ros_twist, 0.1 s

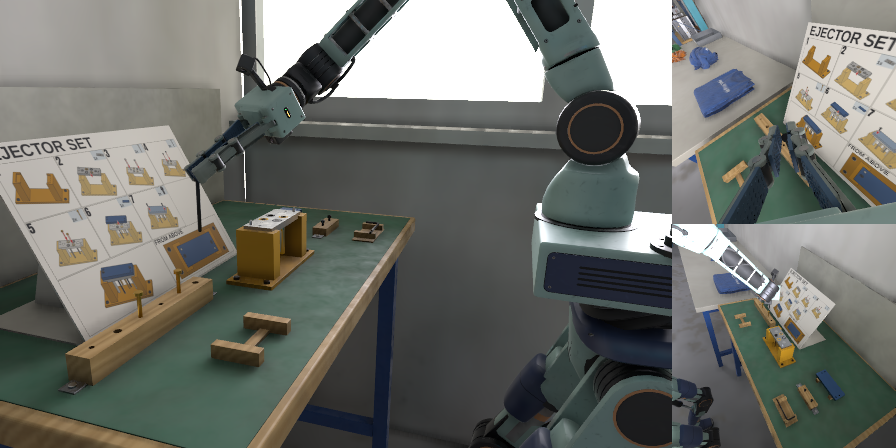R 591 219 224, 38 74 -55, 89 -45 1, 11. Base. Camera 140 865 346, 33 -91 -26, -94 -34 2

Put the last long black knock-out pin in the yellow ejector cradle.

twist: {linear: {x: -0.011, y: -0.231, z: 0.002}, angular: {x: 0.02, y: -0.03, z: -0.28}}
gripper: {position: 0.000}
cmd_vel: {linear: {x: 0.000, y: 0.000}, angular: {z: 0.00}}
